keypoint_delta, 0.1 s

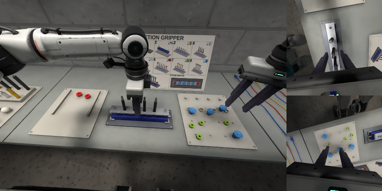R 342 304 232, 0 100 0, -90 0 44, 44. L -21 359 267, 0 100 0, 7 0 100, 52. Base. Head 3 47. Camera 445, 0 74 68, 100 0 0

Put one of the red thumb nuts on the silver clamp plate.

R500500500499500500500500500 L470473502500500496500500505
